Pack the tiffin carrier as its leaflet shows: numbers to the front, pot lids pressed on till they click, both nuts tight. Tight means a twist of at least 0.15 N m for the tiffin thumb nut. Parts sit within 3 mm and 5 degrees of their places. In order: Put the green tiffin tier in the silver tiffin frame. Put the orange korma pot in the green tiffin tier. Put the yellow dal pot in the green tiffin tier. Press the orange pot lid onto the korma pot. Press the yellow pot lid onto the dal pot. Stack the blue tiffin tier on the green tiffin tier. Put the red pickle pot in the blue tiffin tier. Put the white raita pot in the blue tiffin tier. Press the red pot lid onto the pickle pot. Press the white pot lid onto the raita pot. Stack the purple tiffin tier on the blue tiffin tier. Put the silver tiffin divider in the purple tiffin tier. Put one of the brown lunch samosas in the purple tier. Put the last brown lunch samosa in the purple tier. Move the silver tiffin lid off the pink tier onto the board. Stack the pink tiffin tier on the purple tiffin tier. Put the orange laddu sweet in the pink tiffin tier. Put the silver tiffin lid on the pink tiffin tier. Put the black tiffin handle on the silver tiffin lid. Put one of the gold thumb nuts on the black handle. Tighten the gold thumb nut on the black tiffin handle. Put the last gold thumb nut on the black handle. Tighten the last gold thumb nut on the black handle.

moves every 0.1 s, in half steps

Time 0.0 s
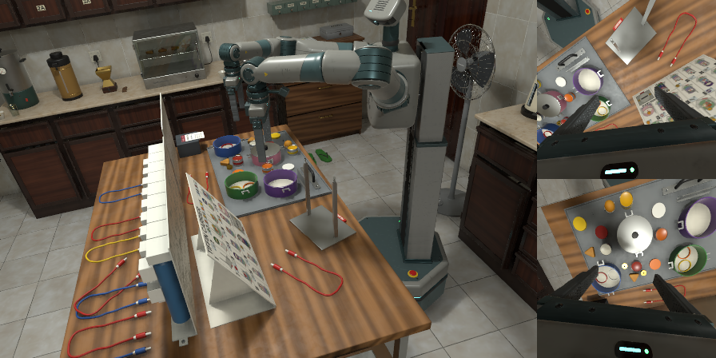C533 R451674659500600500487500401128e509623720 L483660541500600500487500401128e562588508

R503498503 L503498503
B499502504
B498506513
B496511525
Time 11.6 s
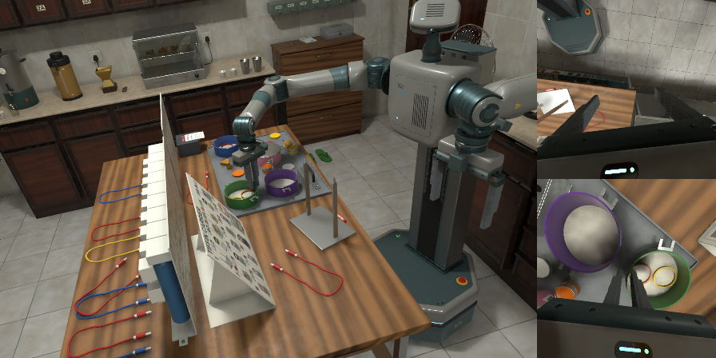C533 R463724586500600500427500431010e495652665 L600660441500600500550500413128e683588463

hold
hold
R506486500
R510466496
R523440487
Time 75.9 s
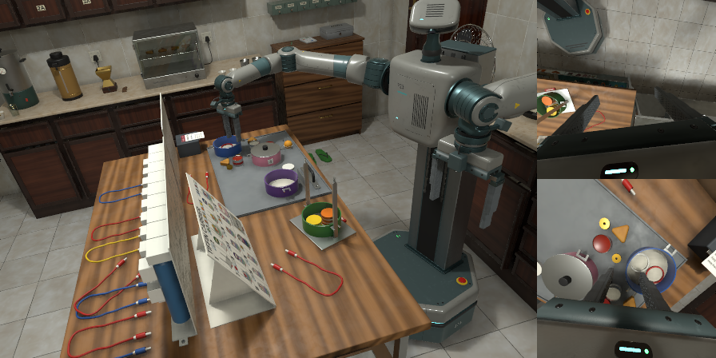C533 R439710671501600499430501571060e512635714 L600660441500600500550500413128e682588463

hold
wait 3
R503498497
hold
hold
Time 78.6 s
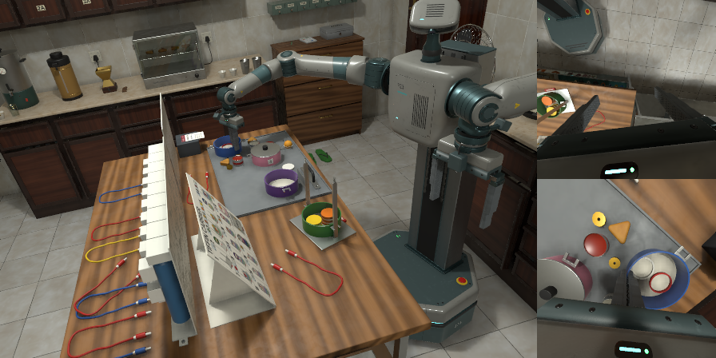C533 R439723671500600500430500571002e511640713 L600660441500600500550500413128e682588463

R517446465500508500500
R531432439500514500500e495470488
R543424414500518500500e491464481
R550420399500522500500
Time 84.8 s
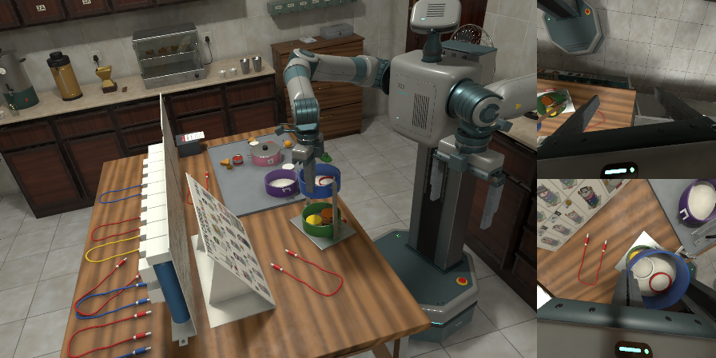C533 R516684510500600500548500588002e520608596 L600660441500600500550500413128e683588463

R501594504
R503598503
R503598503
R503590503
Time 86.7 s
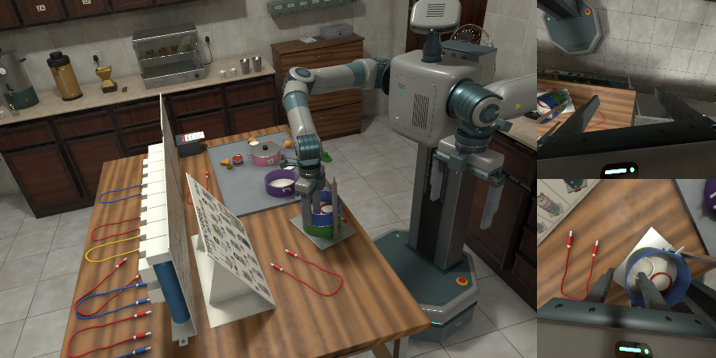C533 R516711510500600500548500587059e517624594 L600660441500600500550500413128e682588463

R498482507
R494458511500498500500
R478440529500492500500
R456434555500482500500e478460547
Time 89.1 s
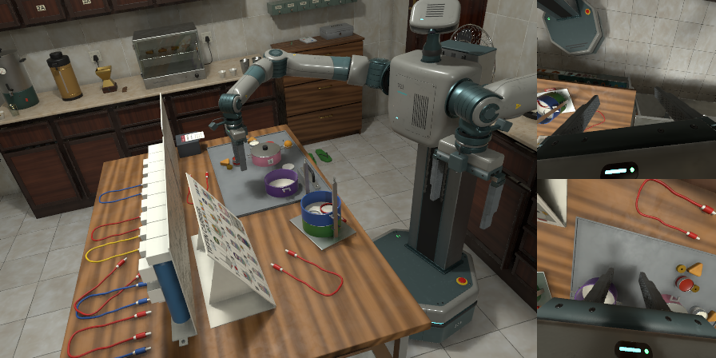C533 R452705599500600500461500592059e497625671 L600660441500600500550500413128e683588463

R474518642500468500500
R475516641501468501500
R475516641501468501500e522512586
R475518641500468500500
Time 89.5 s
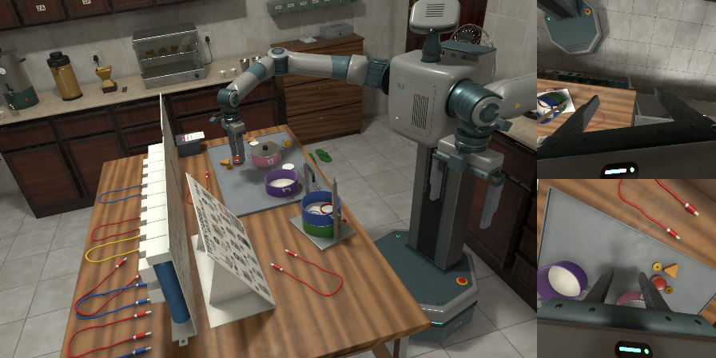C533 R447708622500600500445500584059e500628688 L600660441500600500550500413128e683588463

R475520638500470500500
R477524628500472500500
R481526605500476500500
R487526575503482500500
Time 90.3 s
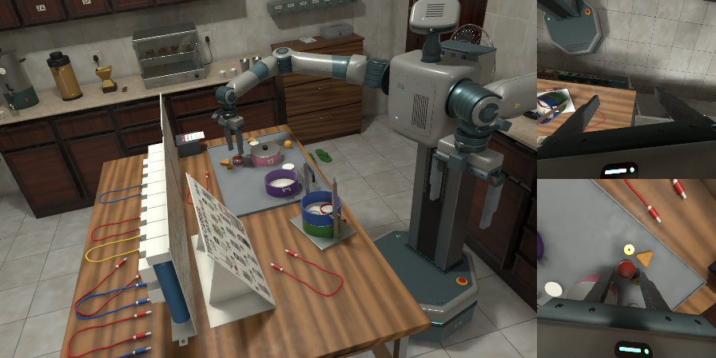C533 R442715648500600500429500570059e506633703 L600660441500600500550500413128e682588463

hold
hold
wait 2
R501498499
R502498496
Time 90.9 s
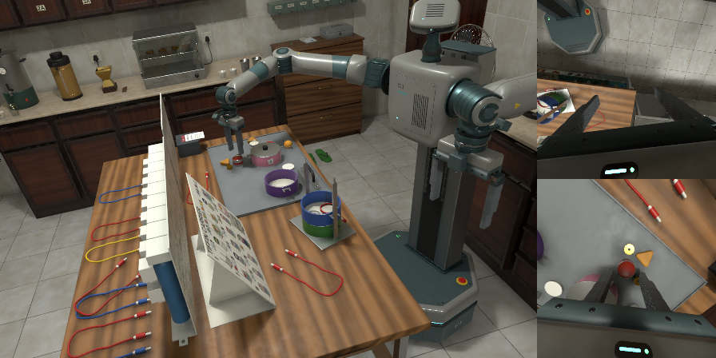C533 R442715648500600500429500570059e506633703 L600660441500600500550500413128e682588463

hold
hold
hold
hold
R503516503
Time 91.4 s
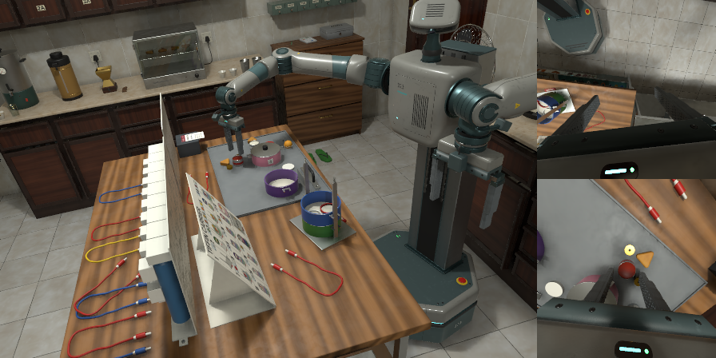C533 R442715647500600500429500570059e505633703 L600660441500600500550500413128e682588463

R503536503
R503556503
R503562503
R503556503
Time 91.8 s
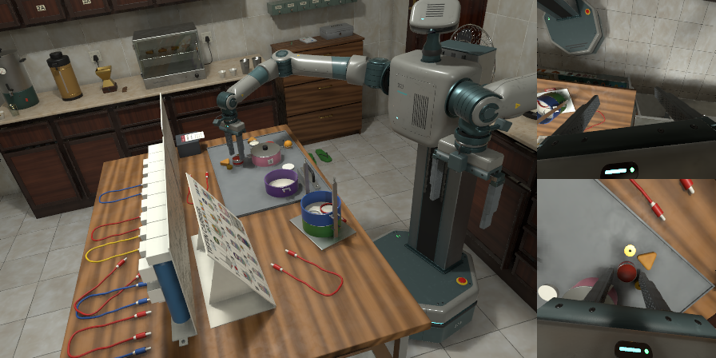C533 R442721648501600500429500570059e505636702 L600660441500600500550500413128e682588463

R501544501
R501526501
hold
hold
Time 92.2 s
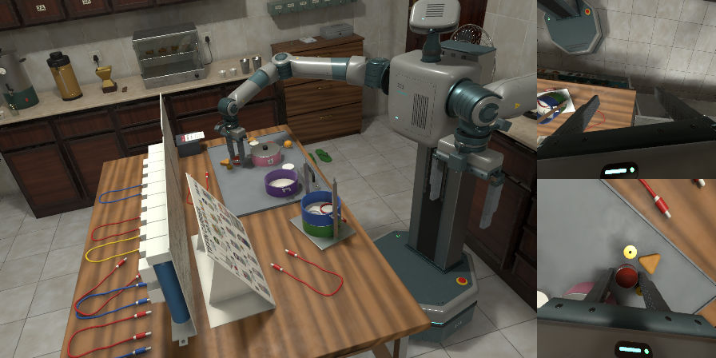C533 R442728648500600500429500570059e505639702 L600660441500600500550500413128e682588463

hold
hold
R503498500500500500460
R503498500500500500460
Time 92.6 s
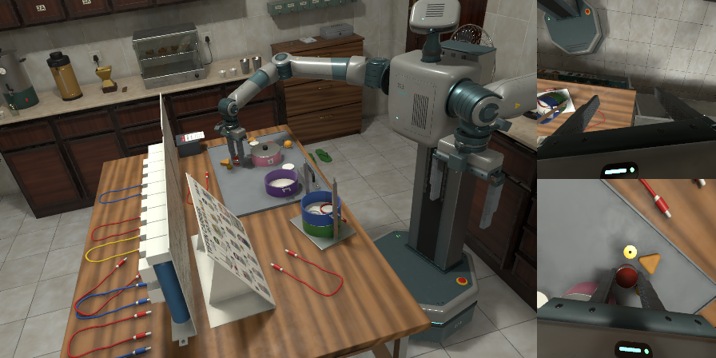C533 R442728648500600500429500570048e505639702 L600660441500600500550500413128e682588463

R503498500500500500460
R503498500500500500490
R503486500500500500490
R503464500500500500490
R510436490500502500500e503468500
R525414474
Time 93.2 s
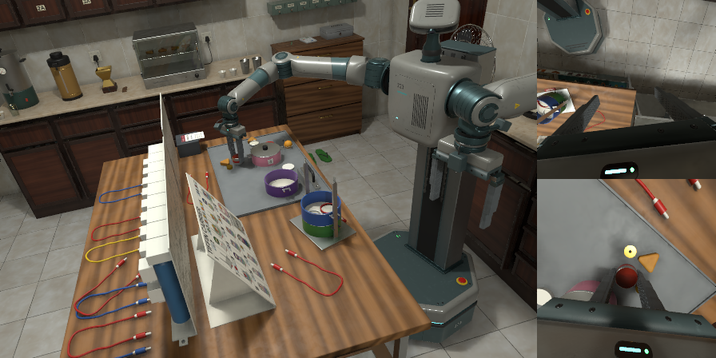C533 R442725648500600500429500570047e505637702 L600660441500600500550500413128e682588463

R544410451500504500500
R565424426500504500500
R583444407500506500500
R592460396500506500500
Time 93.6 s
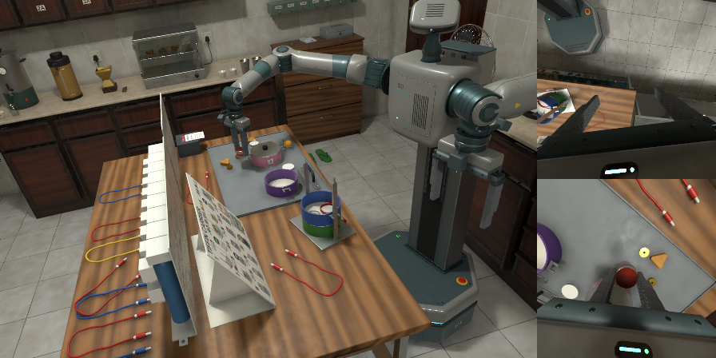C533 R451712637500600500431500572047e505631702 L600660441500600500550500413128e682588463

R594466393500508500500e485472457
R597470393
R599470392499506499500
R599470392499506499500
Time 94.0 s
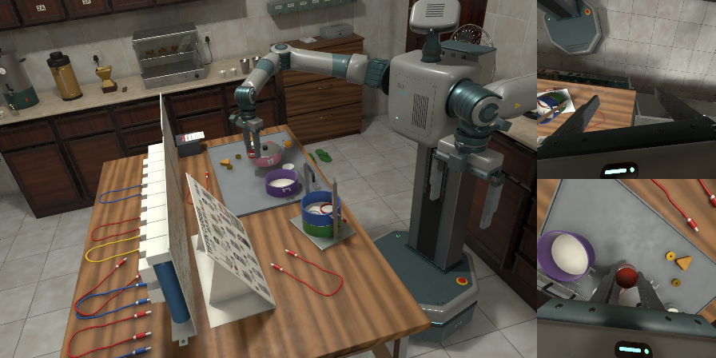C533 R466707620499600500434499575047e503627696 L600660441500600500550500413128e682588463

R597470390499508499500
R596470392499508499500e480468420
R596470392499508499500
R597470393499506499500
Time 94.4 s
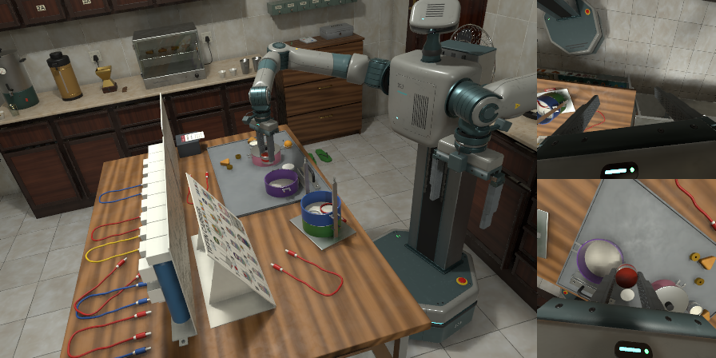C533 R481702602499600500437500578047e500622684 L600660441500600500550500413128e682588463

R597472393499506499500
R597472393500506500500
R596474392500508500500e493466387
R597474390500508500500
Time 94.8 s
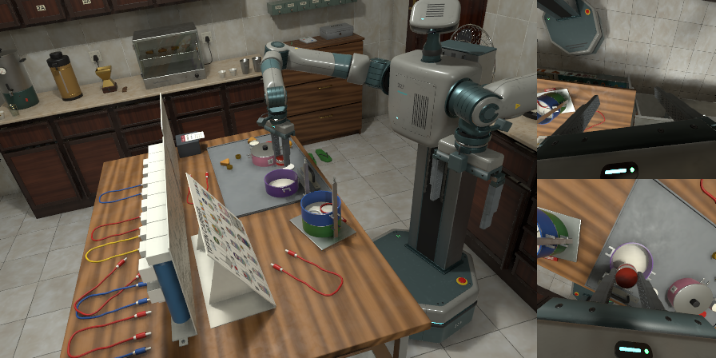C533 R496698585499600500440499580047e498617669 L600660441500600500550500413128e682588463

R597480390499508499500
R599486392499506499500
R597492393499506499500
R597494393499506499500
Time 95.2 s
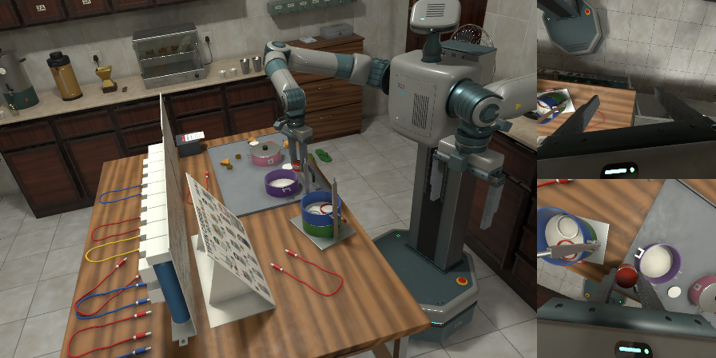C533 R512696567500600501443499582047e499613649 L600660441500600500550500413128e682588463

R599496392499508499500e523486369
R597498390499508499500
R596498389499508501500
R595498387499506501500
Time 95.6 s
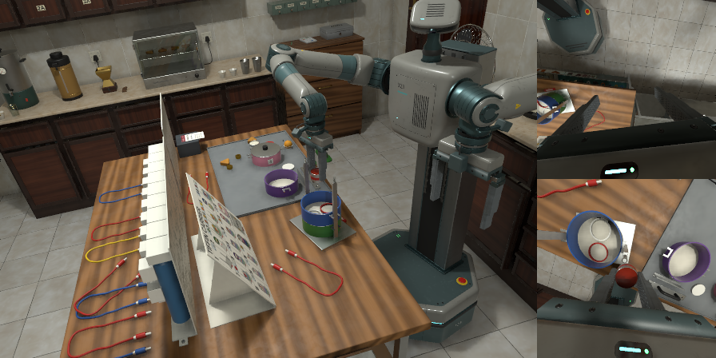C533 R527696549500600501447499585047e503611628 L600660441500600500550500413128e682588463

R570498394499506501500
R528502401
R494508421499504499500
R479518448
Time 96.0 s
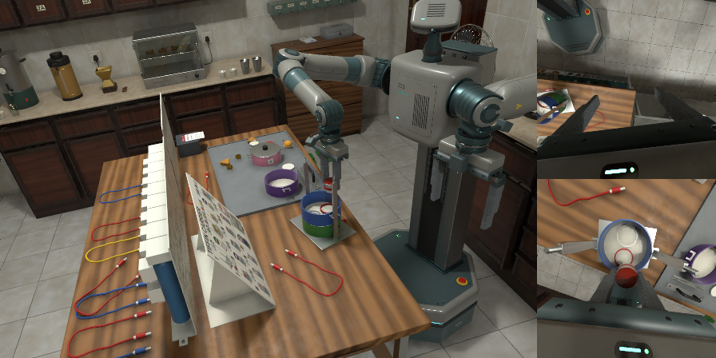C533 R534696532500600501449499586047e509612611 L600660441500600500550500413128e682588463

R481522474
hold
hold
hold
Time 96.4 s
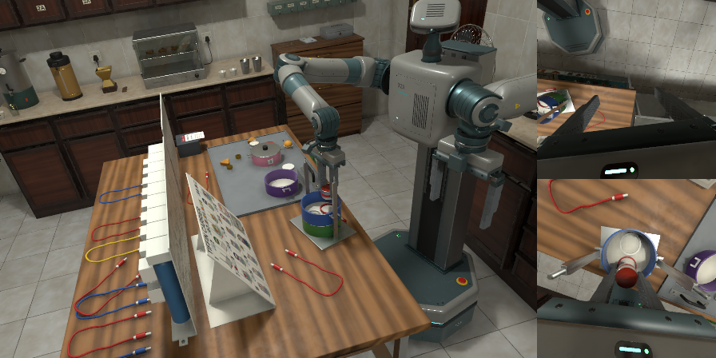C533 R532699528500600500450500586047e510615609 L600660441500600500550500413128e682588463

hold
hold
hold
hold
R500498506
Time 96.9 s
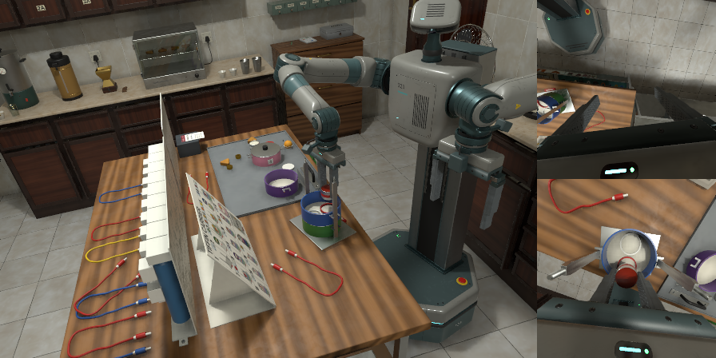C533 R532699528500600500450500586047e510615609 L600660441500600500550500413128e682588463

hold
R500498506
hold
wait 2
R500508503
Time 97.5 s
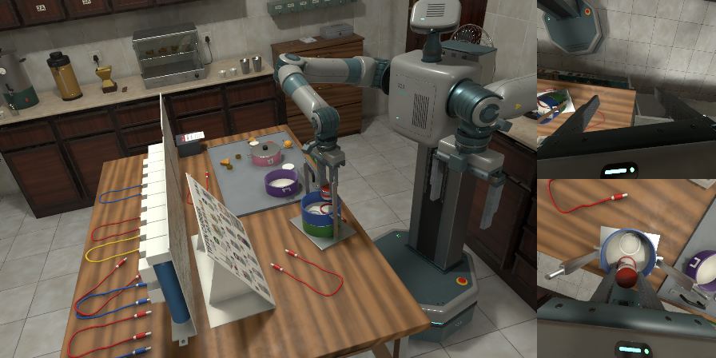C533 R532699529500600500450500586047e509615609 L600660441500600500550500413128e682588463

R500522503
R499540501
R499554501
R500554500
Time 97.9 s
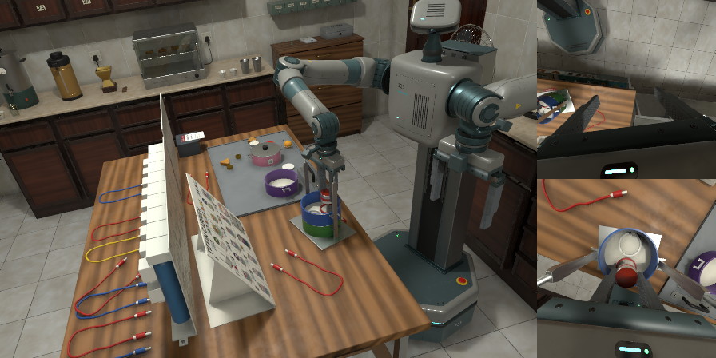C533 R531705529500600501450500586047e509618609 L600660441500600500550500413128e682588463

R503550503
R503540503
R501532504
hold
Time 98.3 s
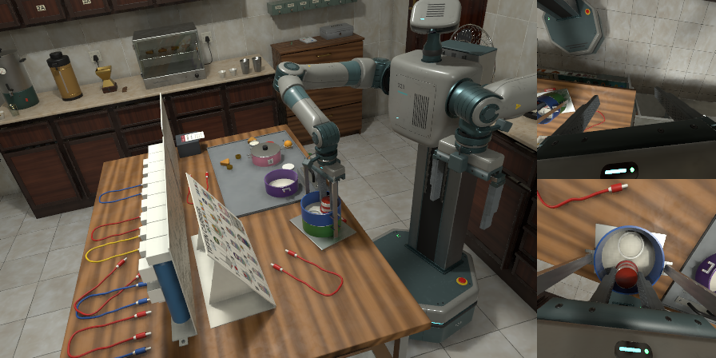C533 R532712529500600501449500586047e508622607 L600660441500600500550500413128e682588463

R500510503
hold
hold
R500500503500500500515
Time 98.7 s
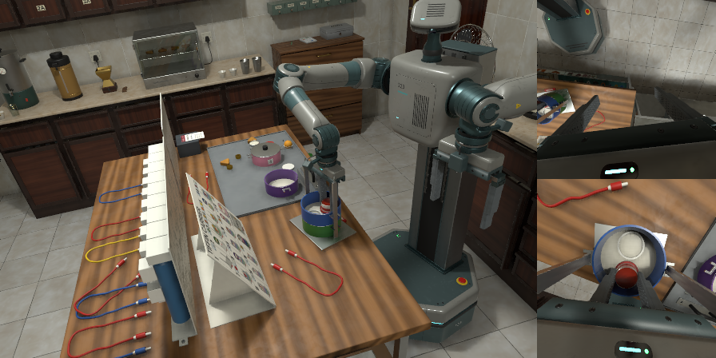C533 R532714529500600500449500586047e508623607 L600660441500600500550500413128e682588463

hold
hold
hold
R503492503
R503468503
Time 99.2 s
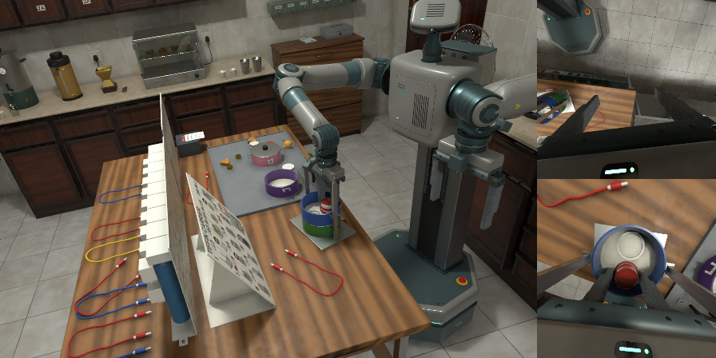C533 R531714529500600500449500586062e508623607 L600660441500600500550500413128e682588463

R501440504e507462504
R498406507
R498390518
R490406553
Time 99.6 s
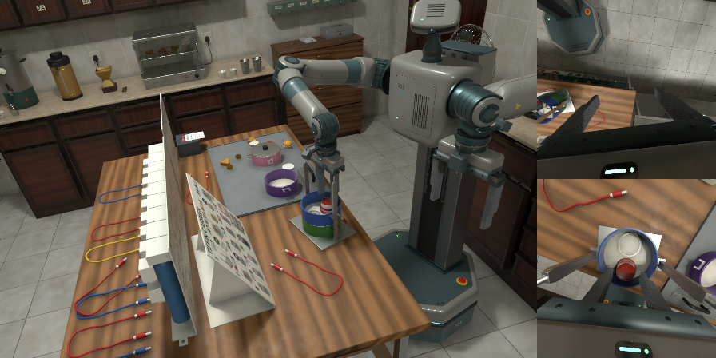C533 R531702529500600500450500586062e509616610 L600660441500600500550500413128e682588463

R480438593
R471470625
R468488639
R468494645
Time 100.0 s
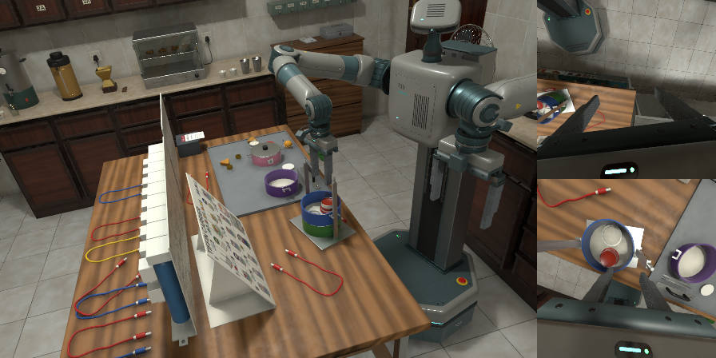C533 R527694545500600500449500586062e504610626 L600660441500600500550500413128e682588463

R469498643
R469498643e479498637
R469500643e486500641
R468500645e493504643
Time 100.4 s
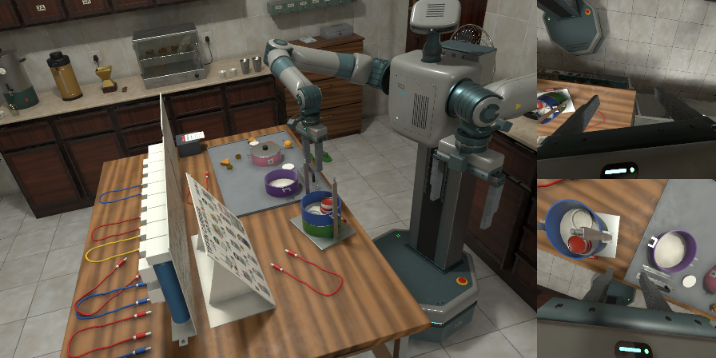C533 R523694565500600500449500586062e500610649 L600660441500600500550500413128e683588463

R469500646e499510646
R469500646
R468502645
R469508643
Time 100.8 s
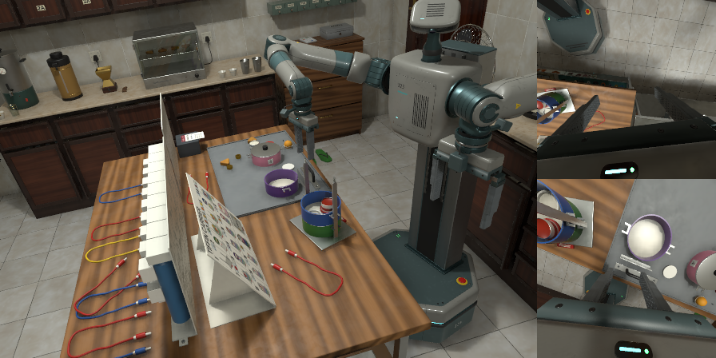C533 R517694588500600500449500586062e500612673 L600660441500600500550500413128e682588463

R468514642
R461520640e537536643
R450522634
R437522627
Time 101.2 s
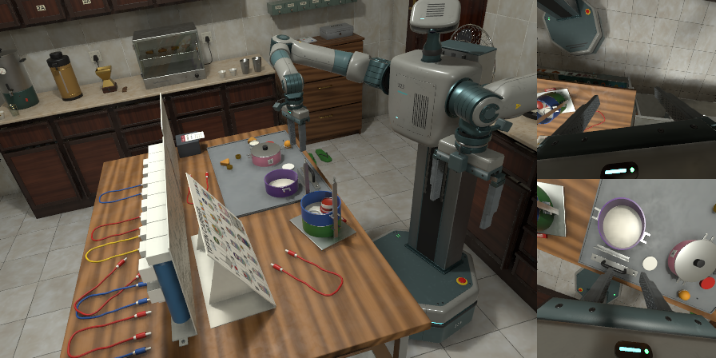C533 R510697613500600500449500586062e506618697 L600660441500600500550500413128e682588463

R428522622
R419522619
R418524620e549544591
R418522617e549536582
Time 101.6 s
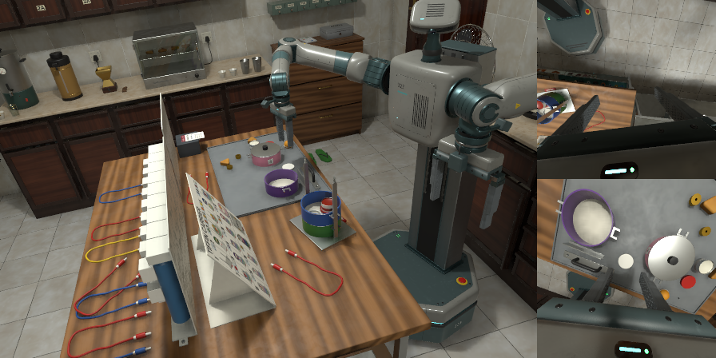C533 R499700629501600500449501586062e514626715 L600660441500600500550500413128e682588463

R418522617e547534571
R417522616e544532562
R417522616e541530552
R415522617e537528545
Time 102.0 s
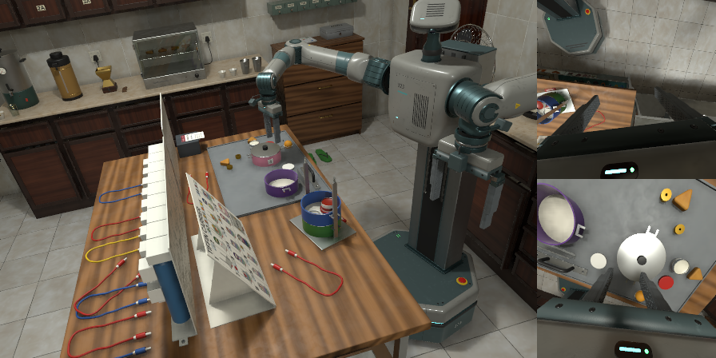C533 R484705650501600500449501586062e521631726 L600660441500600500550500413128e682588463

R415522617e531524537
R418522617
R418522614
R423522608
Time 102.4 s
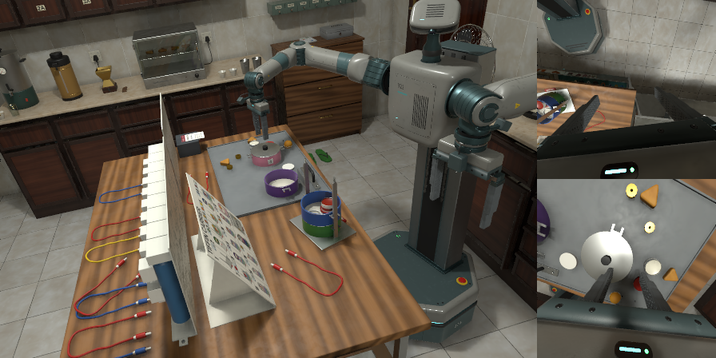C533 R472708666501600500449501586062e526635732 L600660441500600500550500413128e682588463

R430524598
R449526572
R469528546
R487520521
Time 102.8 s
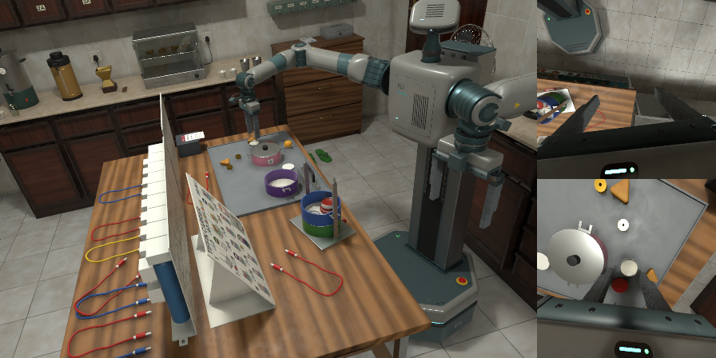C533 R461713682501600500449501586062e528637733 L600660441500600500550500413128e682588463

R496512507
hold
hold
hold
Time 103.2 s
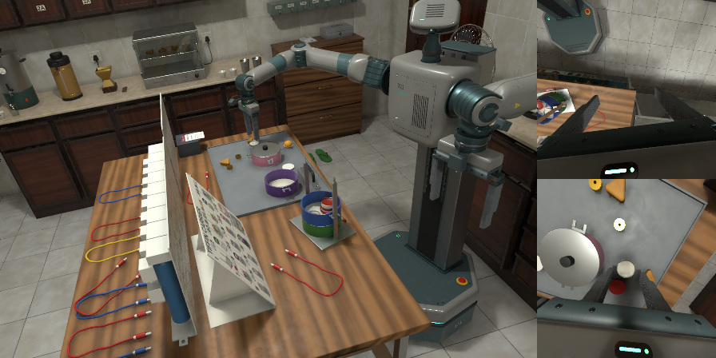C533 R460715682500600500449500586062e528638733 L600660441500600500550500413128e682588463

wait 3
R503496497
hold
hold
R501498499
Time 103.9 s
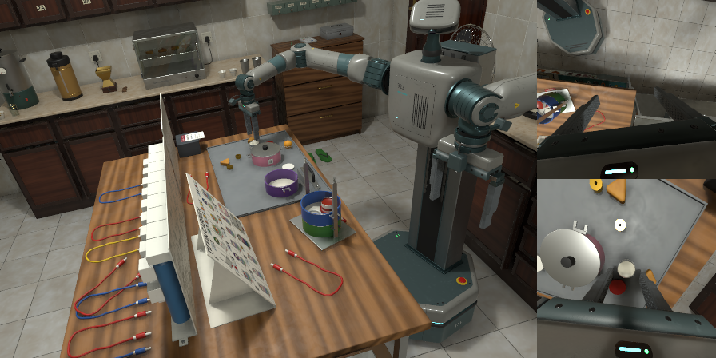C533 R460714682500600500449500586062e527638733 L600660441500600500550500413128e682588463

hold
hold
R503518500
R503538500
R503556500
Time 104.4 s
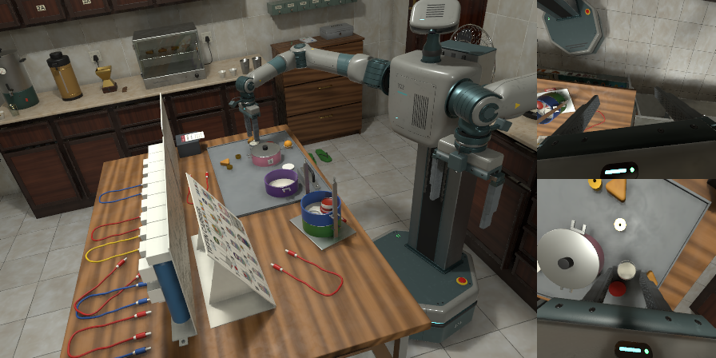C533 R460718682501600500449500586062e527638733 L600660441500600500550500413128e682588463

R503564500499502501500e488506490
R500558500
R501544501
R503526500
